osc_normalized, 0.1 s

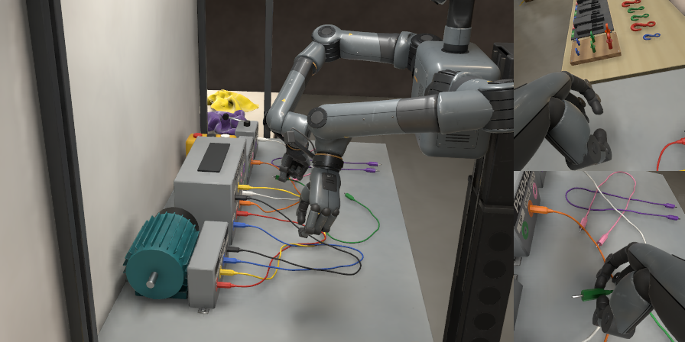R 481 -81 59, 37 10 -92, -44 -86 -27, 0, tips 14 36 106, 25 57 108, 6 45 62, -14 43 56. L 410 470 203, 37 -5 -93, 29 -94 17, 10, tips 17 -28 108, 26 -65 109, 6 -44 75, -13 -41 67. Base. Camera 388 1640 847, 9 -91 -40, -99 -11 1

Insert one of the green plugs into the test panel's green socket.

[0.030, 0.000, -0.008, 0.000, 0.000, 0.000, 1.00, 0.004, 0.009, -0.003, 0.000, 0.000, 0.000, 0.000, 0.000, 0.000, 0.000, 0.000, 0.000, 0.000, 0.000, 0.000, 0.000, 0.000, 0.000, 0.79, 0.000, 0.000, 0.000, 0.000, 0.000, 0.000, 0.000, 0.000, 0.000, 0.000, 0.000, 0.000, 0.000, 0.000, 0.000]
